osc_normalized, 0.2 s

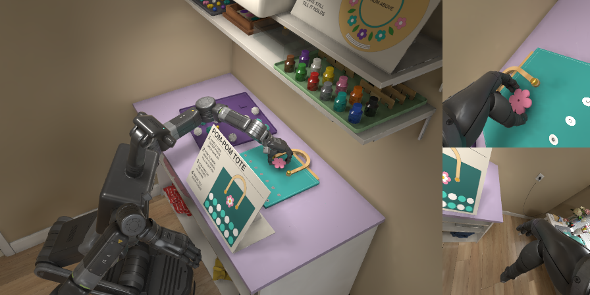R 320 -346 1043, 0 0 -100, 100 0 0, 96, tips 15 -12 123, 21 106 124, 4 106 125, -13 107 122, -28 104 102. L 666 259 849, 2 1 -100, -97 -24 -2, 58, tips 14 -10 124, 23 -84 125, 6 -84 125, -10 -41 61, -21 -41 55. Base. Camera 514 -955 2060, -6 73 -68, 100 6 -3

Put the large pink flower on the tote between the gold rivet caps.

[0.000, 0.000, 0.000, 0.000, 0.000, 0.000, -1.00, 0.000, 0.000, 0.000, 0.000, 0.000, 0.000, 0.000, 0.000, 0.000, 0.000, 0.000, 0.000, 0.000, 0.000, 0.000, 0.000, 0.001, -0.016, 0.000, 0.000, 0.000, 0.10, 0.006, -0.009, 0.000, 0.000, 0.000, 0.000, 0.000, 0.000, 0.000, 0.000, 0.000, 0.000, 0.000, 0.000, 0.000, 0.000, 0.000, 0.000]
